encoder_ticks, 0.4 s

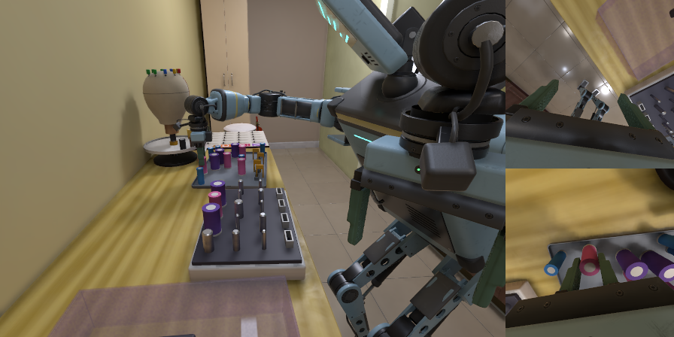R joints 127 59 -89 78 -89 94 -148, 575 -449 74, 0 -1 -100, -21 -98 1, 31. L joints 19 125 31 119 126 -85 69, 404 331 219, 0 0 -100, 47 -88 0, 110. Torso joints 313. Base. Camera 619 498 414, -23 -90 -38, -97 26 -2
3493,2719,1031,2941,1034,3122,360,31,2262,3474,2405,3398,3480,1086,2838,110,313,0,0,2048

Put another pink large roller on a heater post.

3587,2682,1063,2909,1059,3242,371,27,2261,3473,2404,3398,3479,1087,2838,110,313,0,0,2048
